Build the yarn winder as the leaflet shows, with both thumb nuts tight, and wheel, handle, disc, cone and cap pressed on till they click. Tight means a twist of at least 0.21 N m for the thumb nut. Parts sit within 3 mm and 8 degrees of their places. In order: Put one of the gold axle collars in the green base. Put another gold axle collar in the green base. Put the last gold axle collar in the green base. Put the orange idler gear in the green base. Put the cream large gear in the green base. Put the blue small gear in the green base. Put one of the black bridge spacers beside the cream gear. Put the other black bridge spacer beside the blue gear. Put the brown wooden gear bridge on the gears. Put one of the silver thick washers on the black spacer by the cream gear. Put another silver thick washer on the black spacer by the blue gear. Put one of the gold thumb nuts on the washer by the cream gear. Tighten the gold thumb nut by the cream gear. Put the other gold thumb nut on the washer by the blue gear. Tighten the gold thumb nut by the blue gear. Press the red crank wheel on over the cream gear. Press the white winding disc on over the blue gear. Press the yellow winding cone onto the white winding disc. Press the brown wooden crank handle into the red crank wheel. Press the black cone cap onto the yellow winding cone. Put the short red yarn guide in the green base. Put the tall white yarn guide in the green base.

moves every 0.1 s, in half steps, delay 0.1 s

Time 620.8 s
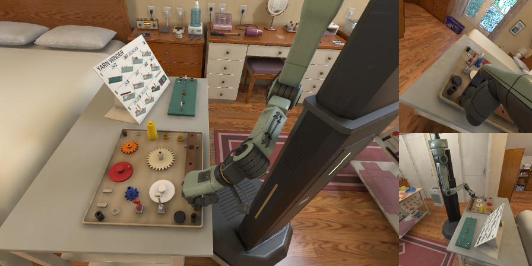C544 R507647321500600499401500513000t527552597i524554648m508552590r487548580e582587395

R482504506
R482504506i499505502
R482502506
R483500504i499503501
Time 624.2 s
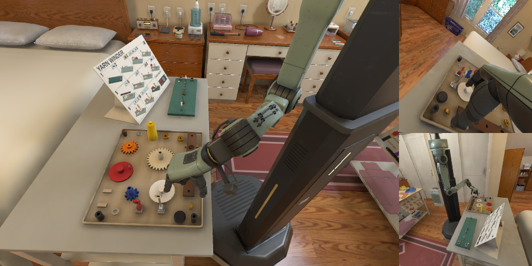C544 R497629323500600500401500513069t520496649i520615651m508552590r487548580e580587391

hold
hold
R503490500501496498500t500507501i500498500
R504478498501494496500t500511501i500494500
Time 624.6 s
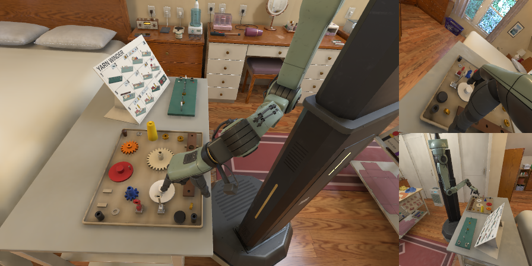C544 R497629323500600500401500512080t520488648i520620650m508552590r487548580e580587391

R506474499499492494500t500512501i500492500
R507476498499492492500t500511500i500493499
R510482498499488489500t499510500i500493499
R513490497499486489500t500510499i500492499
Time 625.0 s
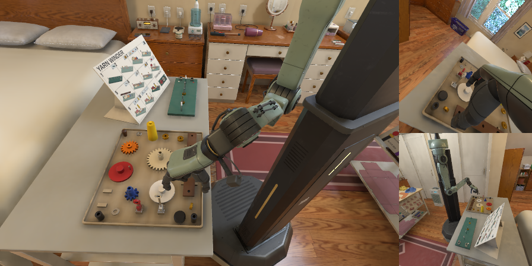C544 R499624323505600500400505506060t520502649i520610650m508552590r487548580e579587390

R510504498500488490500t500510495i500490496
R506518499501492493500t501511488i500490490
R504524498t501510484i501490486
R503526500500496497500t501506487i502491485
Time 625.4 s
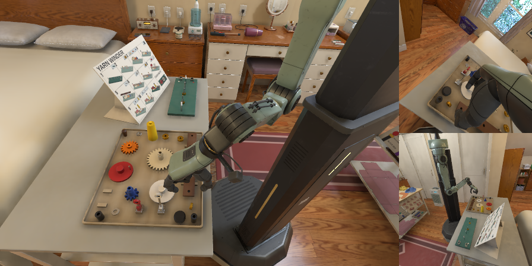C544 R501625322512599501401512498038t520517641i520596643m508552590r487548580e579587390

R503526500t501506491i502491490
R503526500t501508495i502491495
R502526501500498500500t501510497i502490499
R502524501t501509499i501495500
